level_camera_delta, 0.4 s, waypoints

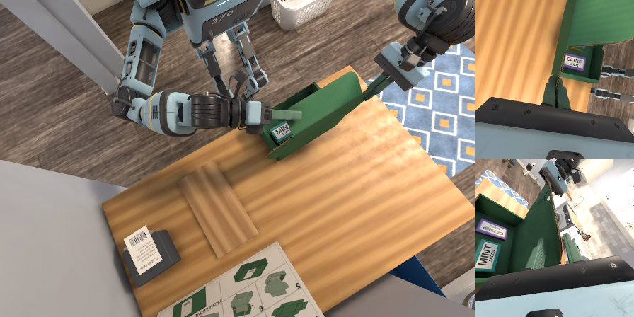R 95 488 235, 97 23 3, 22 -90 -38, 35. L 317 558 325, -43 87 -25, -52 -1 86, 2. Base. Camera 1581, -8 96 26, 100 8 0

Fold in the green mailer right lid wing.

R453482492518502516503 L500500500500500501498 B500500500
